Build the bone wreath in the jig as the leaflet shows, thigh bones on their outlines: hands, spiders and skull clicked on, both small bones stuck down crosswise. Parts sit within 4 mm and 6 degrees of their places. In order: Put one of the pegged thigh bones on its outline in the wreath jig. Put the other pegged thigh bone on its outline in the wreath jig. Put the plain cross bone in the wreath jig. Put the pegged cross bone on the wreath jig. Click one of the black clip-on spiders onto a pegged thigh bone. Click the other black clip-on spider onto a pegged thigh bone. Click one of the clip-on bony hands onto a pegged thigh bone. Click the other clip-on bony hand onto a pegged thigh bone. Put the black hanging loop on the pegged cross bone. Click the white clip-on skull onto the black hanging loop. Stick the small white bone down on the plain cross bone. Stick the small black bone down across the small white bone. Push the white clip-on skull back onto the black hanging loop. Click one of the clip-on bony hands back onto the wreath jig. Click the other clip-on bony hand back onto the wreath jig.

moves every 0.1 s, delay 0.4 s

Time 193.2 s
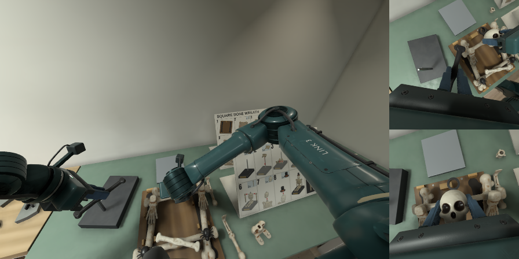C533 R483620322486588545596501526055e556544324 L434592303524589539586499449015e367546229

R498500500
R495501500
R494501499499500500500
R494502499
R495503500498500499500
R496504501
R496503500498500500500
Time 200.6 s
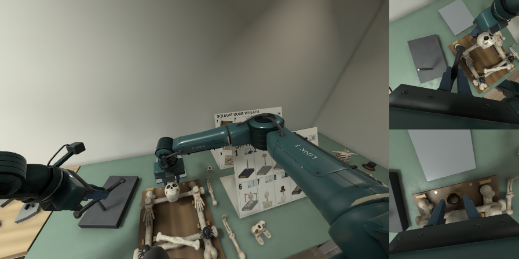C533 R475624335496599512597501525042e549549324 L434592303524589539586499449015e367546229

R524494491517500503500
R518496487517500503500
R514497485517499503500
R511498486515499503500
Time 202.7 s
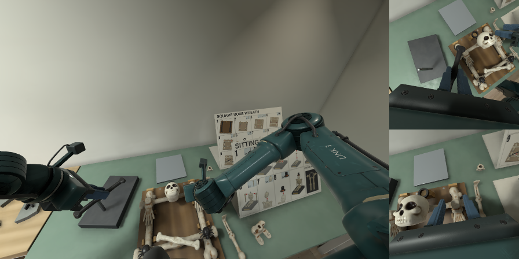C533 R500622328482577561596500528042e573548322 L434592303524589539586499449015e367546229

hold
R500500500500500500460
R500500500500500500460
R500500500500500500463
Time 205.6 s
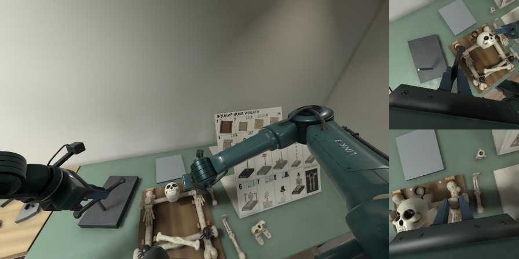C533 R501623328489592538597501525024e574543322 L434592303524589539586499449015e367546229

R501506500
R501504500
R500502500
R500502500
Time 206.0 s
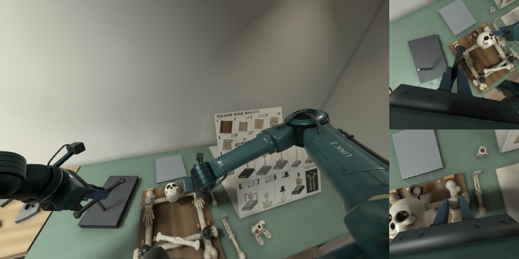C533 R500626328489591539597501525024e574546322 L434592303524589539586499449015e367546229

hold
hold
R500507501
R499512502
R499518502
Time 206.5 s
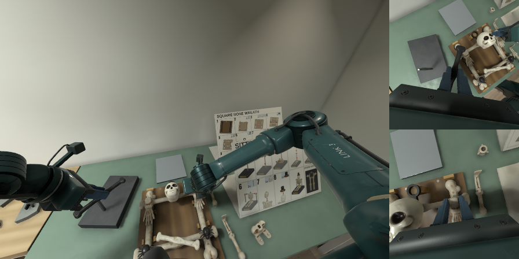C533 R500628328489591539597501525024e573547322 L434592304524589539586499449015e367546229

R500523503
R500523503
hold
hold
R501512499
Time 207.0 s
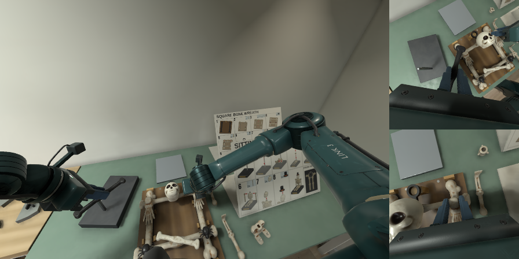C533 R500629330489591541597501525025e572548323 L434592304524588540586500449015e367547230

R502504497e499498500
R501500496
R501498497
R501496497
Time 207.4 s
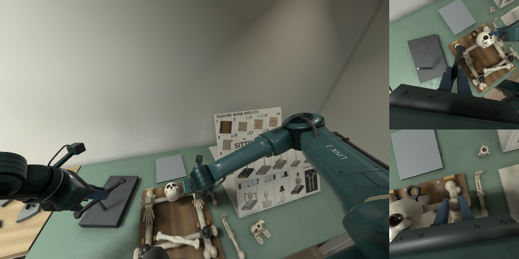C533 R500629330489591541597501525024e573548323 L434592304524589540586499449015e367547230

hold
hold
hold
R500501498
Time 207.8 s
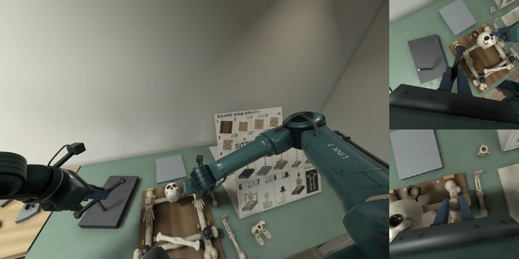C533 R500629328489591540597501524024e573547322 L434592303524589539586499449015e367546229

R500503498
R500504498
R500503498499499500515
hold
R500502498500500500500
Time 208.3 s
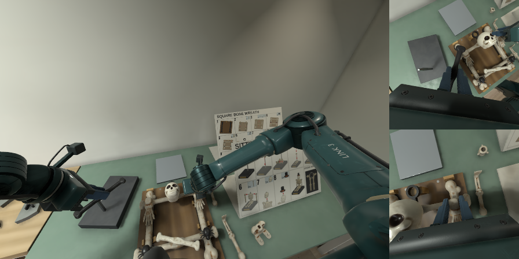C533 R500629328489591539597501524024e573547322 L434592303524589539586499449015e367546229

hold
hold
hold
R500488499 L492498497
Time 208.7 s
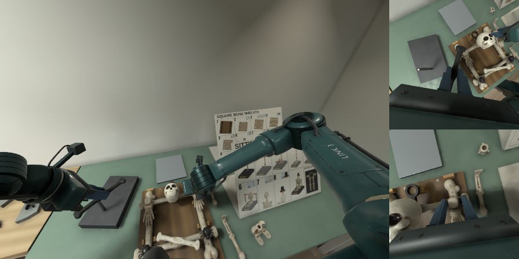C533 R500630328489592539597501525039e573548322 L434592304524589539586499449015e367547229

R499474499 L485496493
R494463499501500501500 L482494491
R488459497502500501500e493476501 L483494492
R479460495504500501500e481474503 L485495494
R470464493506500501500 L487497495
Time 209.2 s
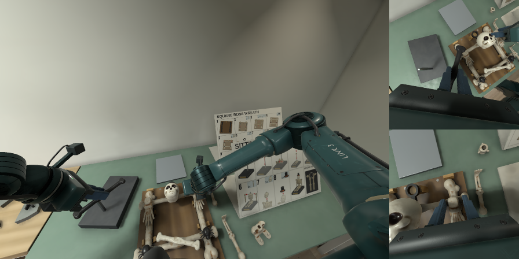C533 R500628327489592539597501525039e573547322 L433592303524589539586499448015e367546227

R462472490507499501500 L492498496
R456481488507499502503
R453492488507500502500
R453501488507500502500
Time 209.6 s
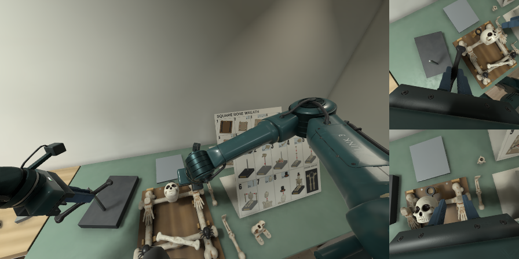C533 R496611327488590542597501525039e571536322 L426589300524589539586499448015e366545219

R454509487508500502500e445507494
R457516488508499502500
R464521490507499501500
R473522493505500501500
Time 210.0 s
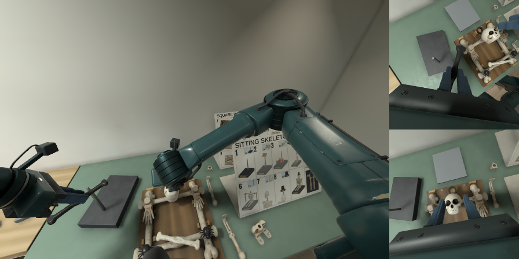C533 R478602322486585551597501526042e551534324 L424588299524589539586499449015e366544216

R483516496504500501500
R490511497
R495506498501499501500
R498503500
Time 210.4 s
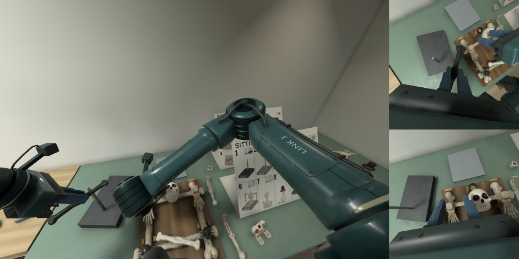C533 R460608317484579560596500526042e529539320 L424588299524589539586500449015e366544217

hold
hold
hold
R501510501
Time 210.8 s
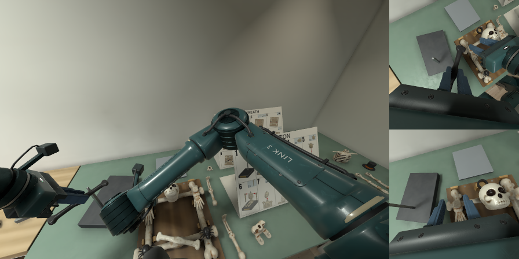C533 R454613315483576563596500526042e523543317 L424588299524589539586499449015e366544216

R502521502499500500500
R501524502
R501521501
R500517500
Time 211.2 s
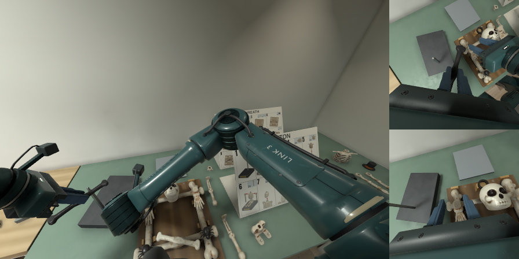C533 R454614315482576563596500527042e523543318 L424588299524589539586499449015e366544216

R500513500
R500507500
hold
hold
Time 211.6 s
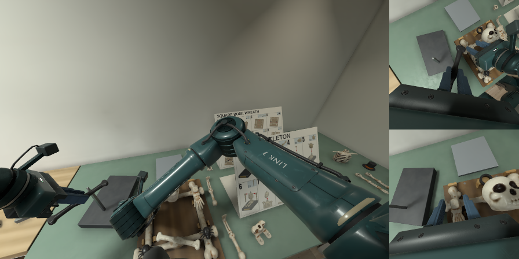C533 R455624316482576562596500527042e523549317 L424588299524589539586499449015e366544216

R500500500500500500460
R500500500500500500460
R500500500500500500462
hold
hold
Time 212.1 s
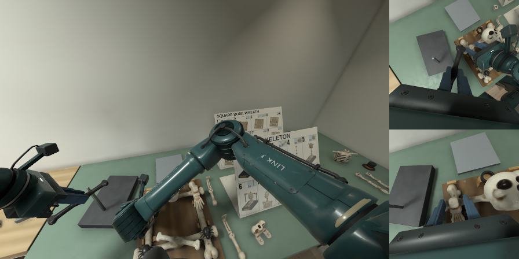C533 R455626316482576562596501527042e522551317 L424588299524589539586499449015e366544216

hold
hold
hold
R500497500495500499500
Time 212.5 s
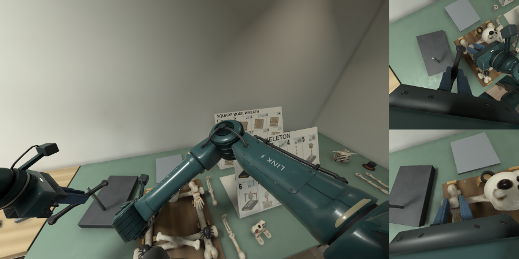C533 R455626316482576562596501527024e522551317 L424588299524589539586499449015e366544216

R500494501490501498500e507491504
R500493502487501497500
R500494502486501497500
R500495502488501497500
R500496501491500498500
R500497500495500499500
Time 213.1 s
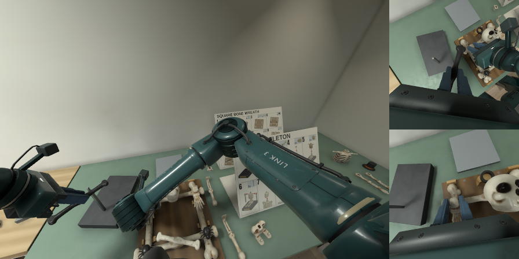C533 R455625316484582555597501526024e524550318 L424588299524589539586499449015e366544216

R500499500497500500500
R500499500
R500500500499500500500
R500500500
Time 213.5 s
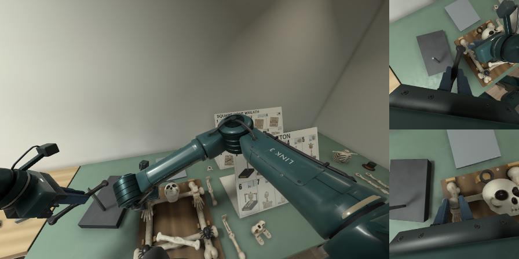C533 R455623317488590541597501525024e527548319 L424589299524589539586499449015e366544216

hold
hold
R500505500500501499500
R500510499499502499500
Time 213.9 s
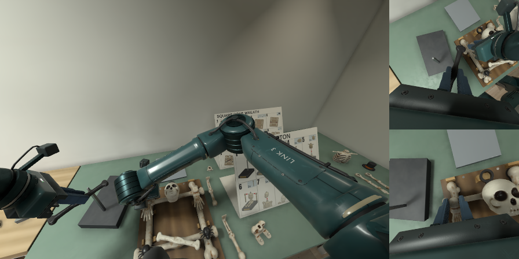C533 R455623317488591539597502525024e528548319 L424589299524589539586499449015e366544216

R500511499
R500508500
R500506500
R500506500
R500504500
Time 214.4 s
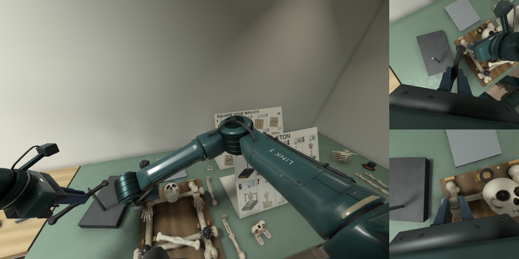C533 R455625317490592539597501524024e527550319 L424589299524589539586499449015e366544216

R500503500
hold
hold
R500507501
